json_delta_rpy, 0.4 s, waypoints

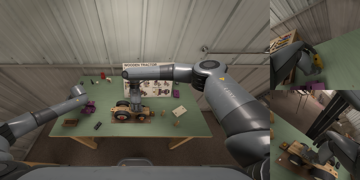R 463 -19 962, 0 -4 -100, -100 -1 0, 44, tips 17 17 123, 26 77 125, 6 77 124, -15 77 121. L 549 468 876, 23 2 -97, 15 -99 2, 30, tips 17 -14 123, 26 -78 125, 6 -44 75, -13 -40 67. Base. Head 0 50. Camera 127 0 1526, 64 0 -77, 0 -100 0

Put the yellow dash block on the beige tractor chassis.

{"right": {"position": {"x": 0.0, "y": 0.2, "z": 1.2}, "grip": 0.47, "thumb": {"thumb_x": 0.1, "thumb_y": -0.1, "thumb_z": 0.0}, "index": {"index_x": 0.1, "index_y": -0.2, "index_z": 0.0}, "middle": {"middle_x": 0.0, "middle_y": -0.1, "middle_z": 0.0}, "ring": {"ring_x": 0.4, "ring_y": -0.6, "ring_z": 0.0}}, "left": {"position": {"x": 0.6, "y": -0.1, "z": 0.6}, "grip": 0.25, "thumb": {"thumb_x": 0.0, "thumb_y": -5.5, "thumb_z": 0.0}, "index": {"index_x": -0.5, "index_y": 6.0, "index_z": 0.0}, "middle": {"middle_x": 0.0, "middle_y": 0.0, "middle_z": 0.1}, "ring": {"ring_x": 0.0, "ring_y": 0.0, "ring_z": 0.1}}, "base": {"forward": -0.1, "left": 0.0, "turn_left": 0.1}, "head": {"pan": 0.0, "tilt": 0.8}}
